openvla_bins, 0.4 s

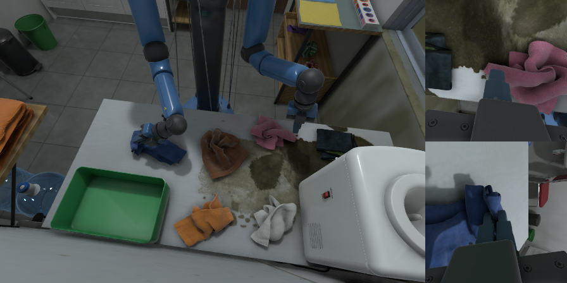R -311 -5 817, -82 24 52, -57 -39 -72, 8. L 334 -50 783, 13 62 77, -94 -18 30, 0. Base. Camera 1540, 2 -46 -89

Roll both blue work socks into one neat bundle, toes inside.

123 128 127 129 115 135 0 128 128 128 128 128 128 0 128 128 128
